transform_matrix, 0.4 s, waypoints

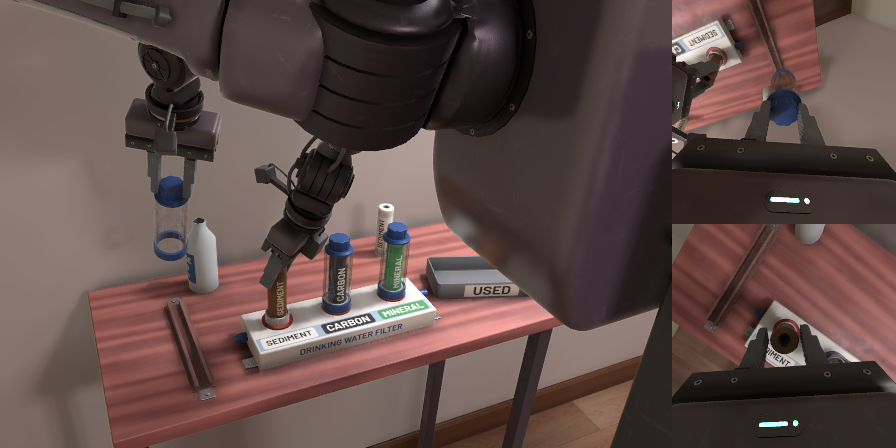R 519 132 133, 31 25 -92, 63 -78 0, 39. L 526 281 311, 32 4 -95, 38 91 17, 32. Base. Camera -275 414 696, 78 -38 -49, -42 -91 4
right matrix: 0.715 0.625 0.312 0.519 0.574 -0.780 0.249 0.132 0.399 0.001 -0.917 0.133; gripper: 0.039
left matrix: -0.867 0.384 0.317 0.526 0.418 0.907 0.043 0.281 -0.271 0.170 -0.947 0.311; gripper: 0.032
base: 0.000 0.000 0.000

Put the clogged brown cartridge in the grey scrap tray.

right matrix: 0.715 0.626 0.312 0.519 0.574 -0.780 0.249 0.132 0.399 0.001 -0.917 0.141; gripper: 0.000
left matrix: -0.867 0.384 0.318 0.526 0.418 0.908 0.042 0.281 -0.273 0.169 -0.947 0.311; gripper: 0.000
